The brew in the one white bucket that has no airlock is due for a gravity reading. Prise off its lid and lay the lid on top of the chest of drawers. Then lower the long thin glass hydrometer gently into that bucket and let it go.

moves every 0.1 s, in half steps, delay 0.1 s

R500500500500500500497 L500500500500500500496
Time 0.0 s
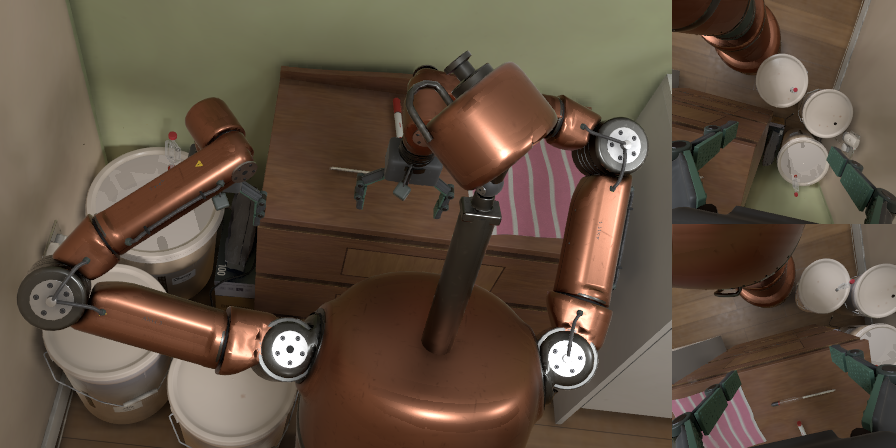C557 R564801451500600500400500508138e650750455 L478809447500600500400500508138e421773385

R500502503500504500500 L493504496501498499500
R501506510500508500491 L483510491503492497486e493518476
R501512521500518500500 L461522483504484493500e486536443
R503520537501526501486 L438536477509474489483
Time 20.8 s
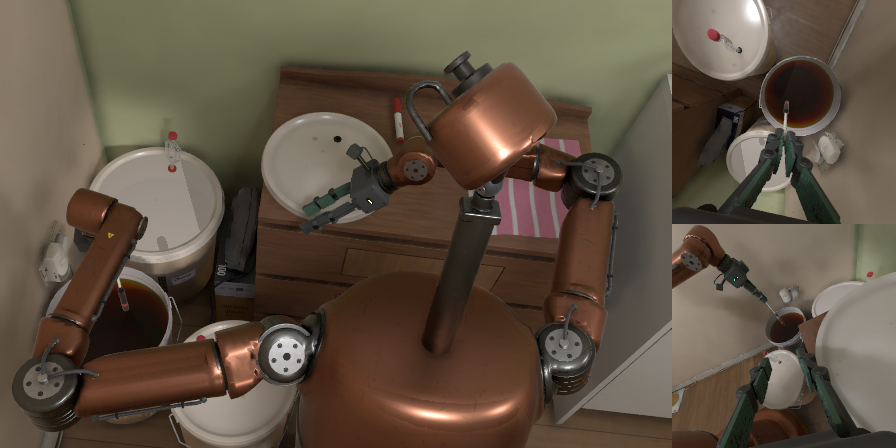C557 R525839469426567490510527596046e661791465 L419874455500599515400500498005e419805356

hold
hold
L500510500
L500526500
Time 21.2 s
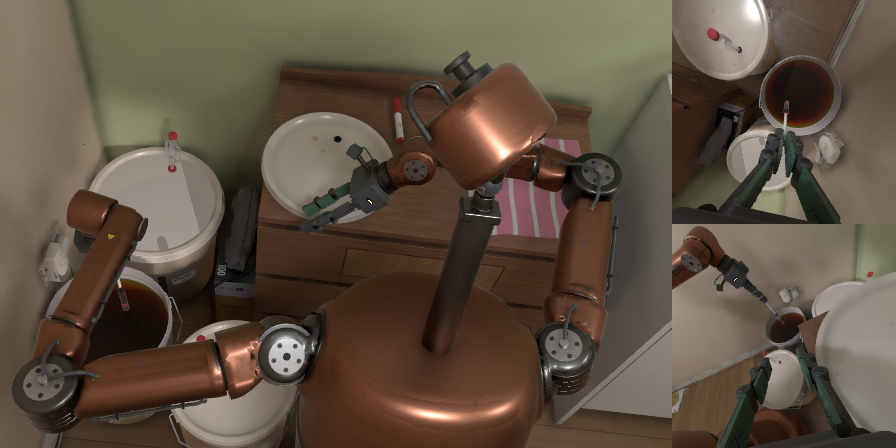C557 R525839469426567489510527596046e661792465 L419875455500599516400500498005e419806355

L500554500
L500576500e499508507
L500590500e499510507
L500592500
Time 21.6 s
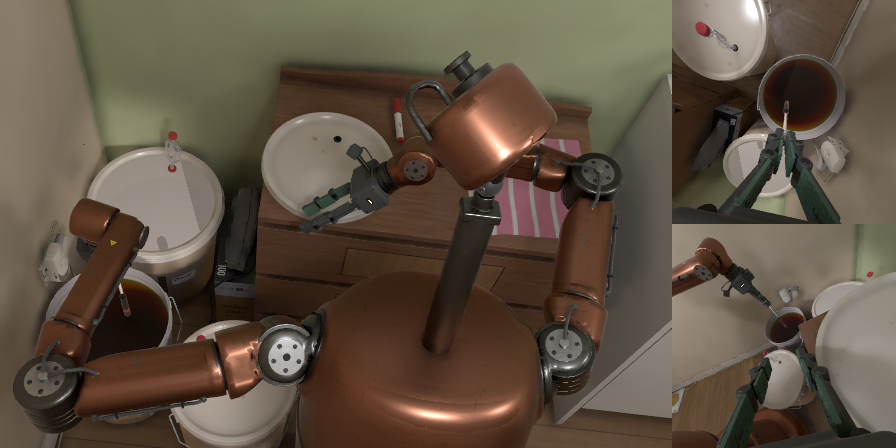C557 R525839469426567490511527596046e661791465 L419886456500599515400500498005e419807357

L501584499
L501574499
L501566499
L499564499
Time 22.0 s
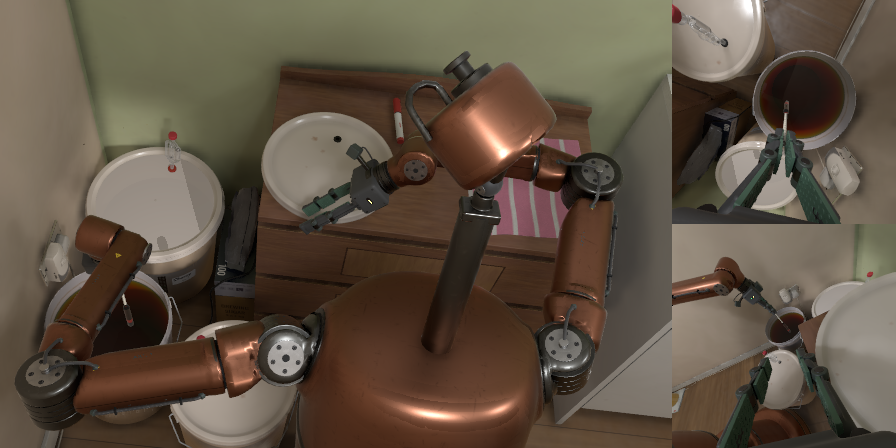C557 R525839469426567490510527596046e661792465 L419900455500599515400500498005e418810359

L500564500
L500564500
L501564499
L501564499
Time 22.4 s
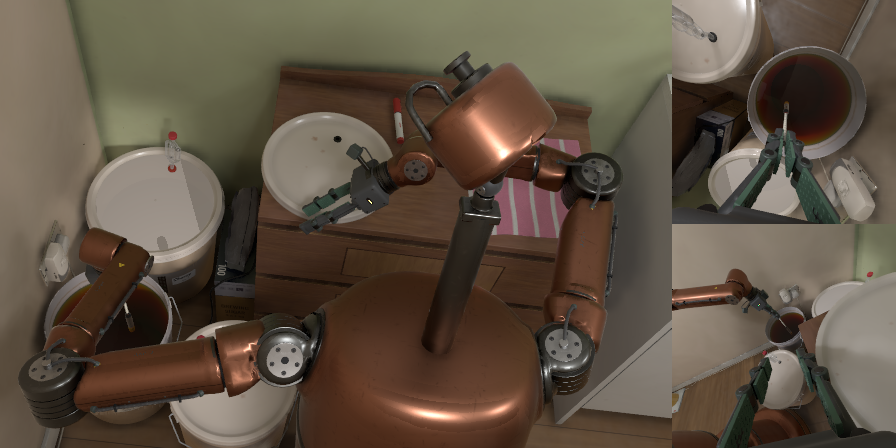C557 R525839469426567490511527596046e661792465 L419912455500599515400500498005e418814361

L500564500
L500562500
L500562500
L501564499
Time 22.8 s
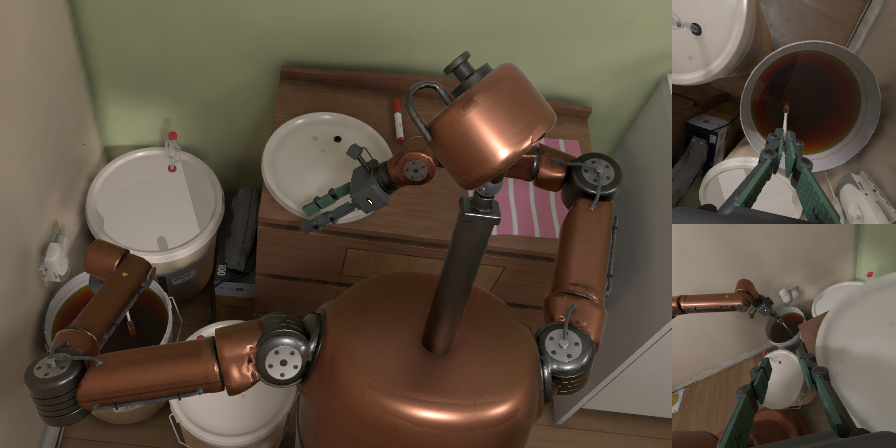C557 R525839469426567490511527596046e661792465 L419923456500599515400500498005e419821364

L501564499
L501564499
L500562500
L500558500
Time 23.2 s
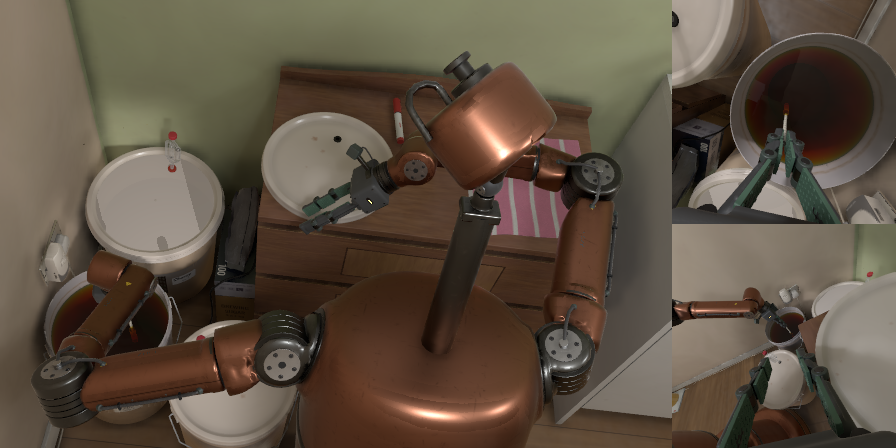C557 R525839469426567490511527596046e661792465 L419935455500599515400500498005e420828365

L500544500
L500530497
L500514500
hold
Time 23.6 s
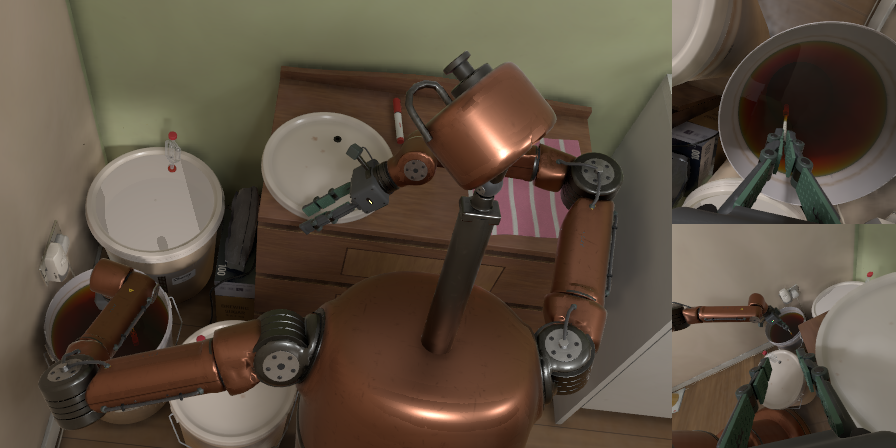C557 R525839469426567490510527596046e661792465 L419941455500599515400500498005e422833366

hold
hold
L500498500500500500524
hold
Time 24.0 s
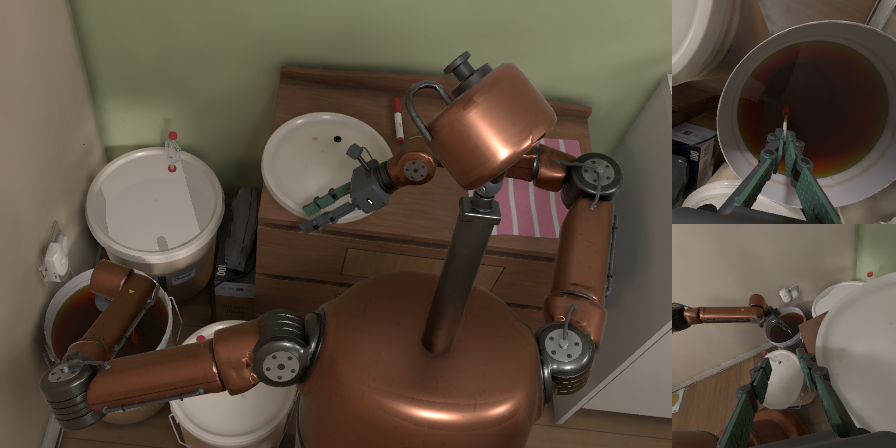C557 R525839469426567489510527596046e661792465 L419941455500599516400500498007e422833366

hold
hold
hold
hold
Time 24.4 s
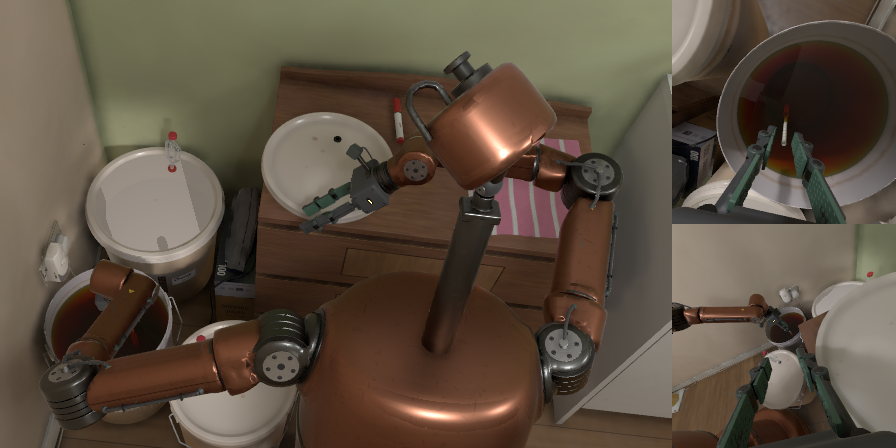C557 R525839469426567489510527596046e661792465 L419941455500599515400500498030e422833366

L500496500500500500503
L500488500
L501474499500500500512
L501450499
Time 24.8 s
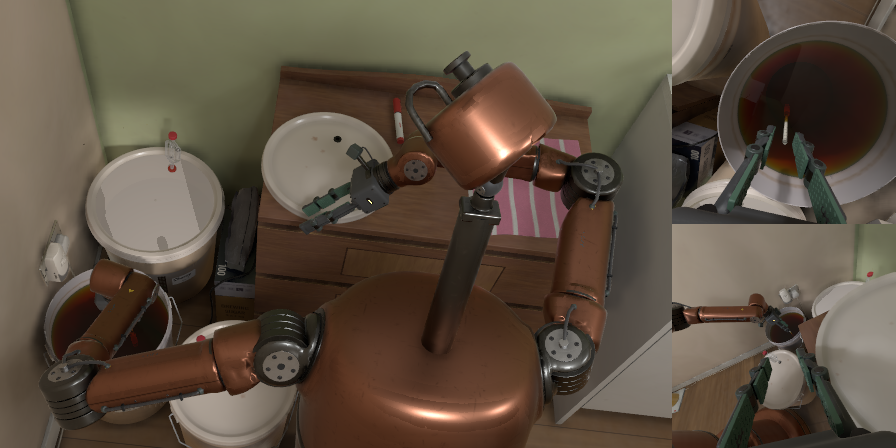C557 R525839469426567489510527596046e661792465 L419940455500599516400500498037e421832366

L501426499500500500509
L506402500
L513388499500500500504
L517382500
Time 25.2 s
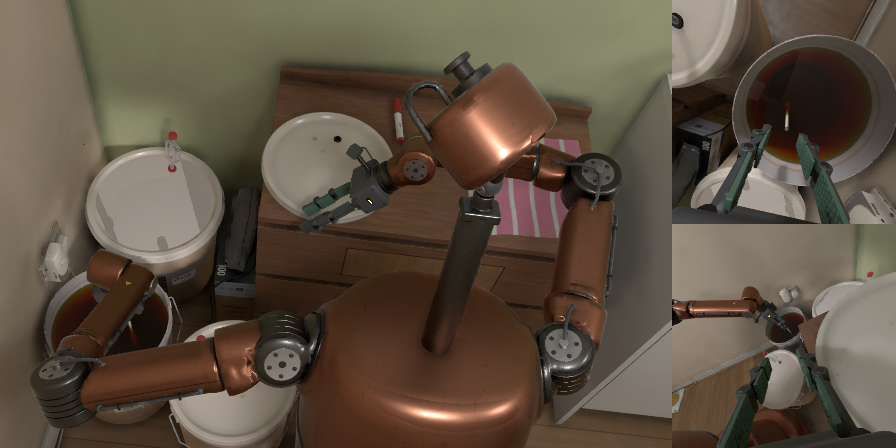C557 R525839469426567489510527596046e661792465 L419925455500599516400500497050e419821363

L518386499
L516410499
L510436499
L504466499
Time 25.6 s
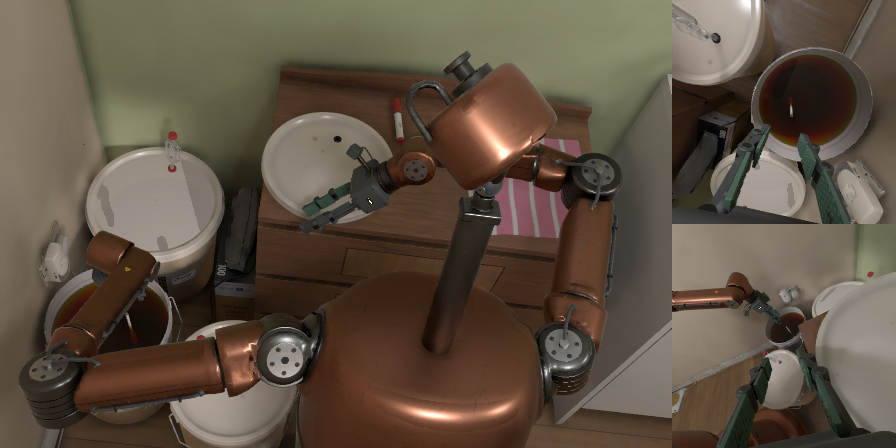C557 R526839469426567489510527596046e661792465 L422908455499599516400500498050e418812360

hold
hold
hold
hold
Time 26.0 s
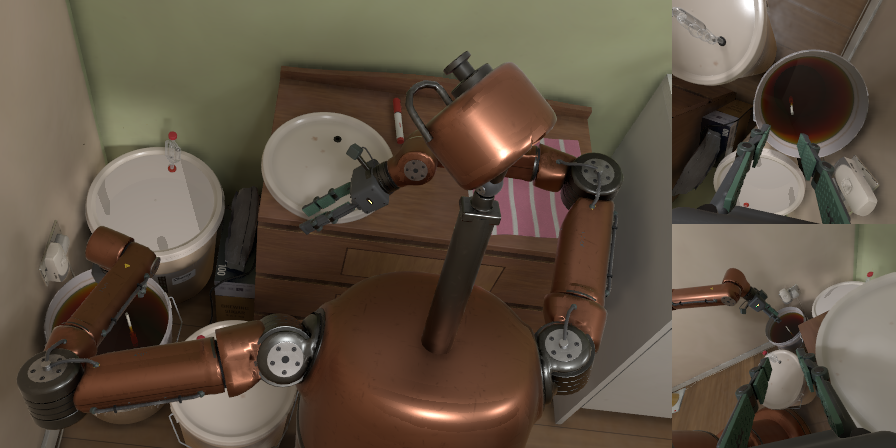C557 R525839469426567489510527596046e661792465 L422906455500599516400500498050e418812360

hold
hold
hold
hold
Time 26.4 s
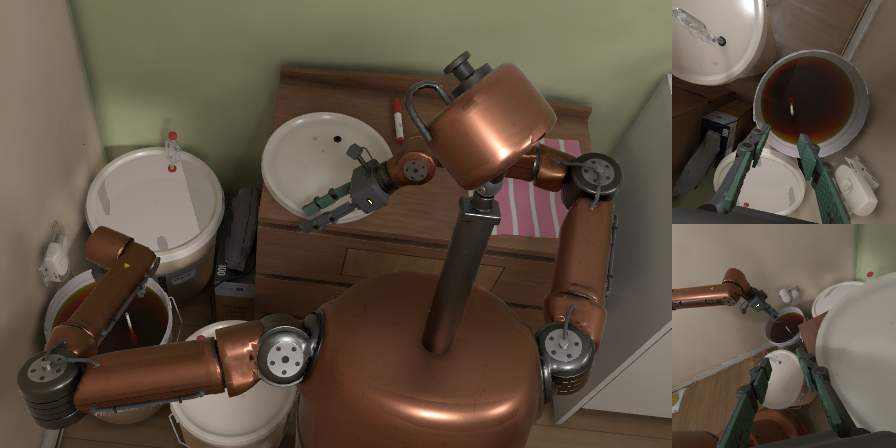C557 R525839469426567489510527596046e661792465 L422906455500599516400500498050e418812360

hold
hold
hold
hold
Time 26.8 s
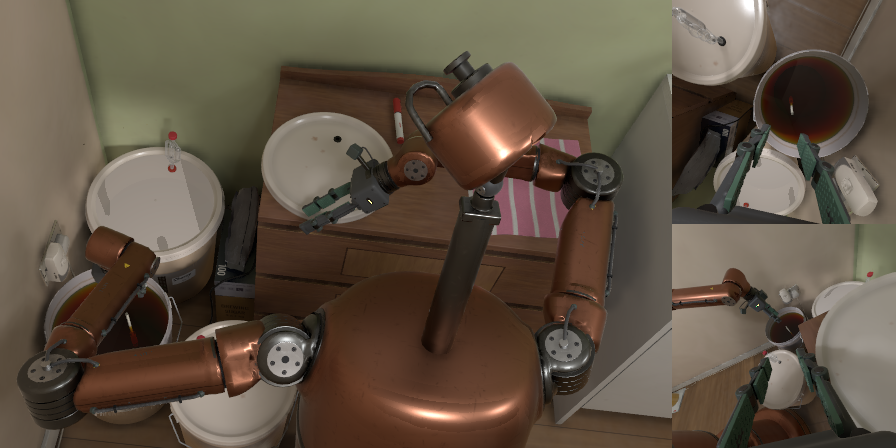C557 R525839469426567489510527596046e661792465 L422906455500599516400500498050e418812360

hold
hold
hold
hold
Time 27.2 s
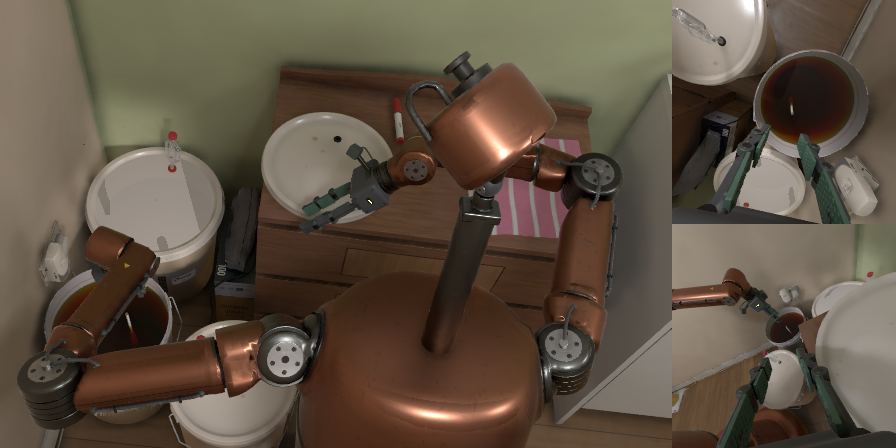C557 R525839469426567489510527596046e661792465 L422906455500599516400500498050e418812360

done
